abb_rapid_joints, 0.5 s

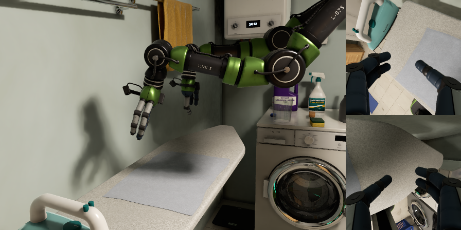R joints -22 50 40 8 -82 106, 718 -27 1063, 12 -49 -87, 3 -87 49, 43, tips 0 -30 145, 12 30 146, -12 30 146. L joints 17 34 71 12 -88 91, 685 456 1080, 8 52 -85, 40 -80 -45, 45, tips 0 31 145, 12 -31 146, -12 -31 146. Torso joints 801. Camera 219 1182 1318, 43 -88 -22, -90 -43 -4
T_ROB_R: MoveAbsJ [-21.5,50.1,39.8,8.5,-81.9,105.8], vmax, fine, tool0;
T_ROB_R: g_MoveTo 42.7;
T_ROB_R: Set_thumb [0.0,-30.0,145.4];
T_ROB_R: Set_index [11.5,29.8,146.4];
T_ROB_R: Set_middle [-11.5,29.8,146.4];
T_ROB_L: MoveAbsJ [17.5,33.7,71.3,12.0,-88.5,90.7], vmax, fine, tool0;
T_ROB_L: g_MoveTo 44.9;
T_ROB_L: Set_thumb [0.0,31.1,145.5];
T_ROB_L: Set_index [11.5,-30.9,146.5];
T_ROB_L: Set_middle [-11.5,-30.9,146.5];
Set_torso [801.3];

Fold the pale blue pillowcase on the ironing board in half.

T_ROB_R: MoveAbsJ [-26.4,39.8,59.0,8.7,-66.6,153.1], vmax, fine, tool0;
T_ROB_R: g_MoveTo 40.1;
T_ROB_R: Set_thumb [0.0,-29.3,145.9];
T_ROB_R: Set_index [11.5,27.3,146.5];
T_ROB_R: Set_middle [-11.5,27.3,146.5];
T_ROB_L: MoveAbsJ [26.4,31.7,73.6,18.1,-74.5,136.5], vmax, fine, tool0;
T_ROB_L: g_MoveTo 40.1;
T_ROB_L: Set_thumb [0.0,28.5,145.4];
T_ROB_L: Set_index [11.5,-28.3,146.5];
T_ROB_L: Set_middle [-11.5,-28.3,146.5];
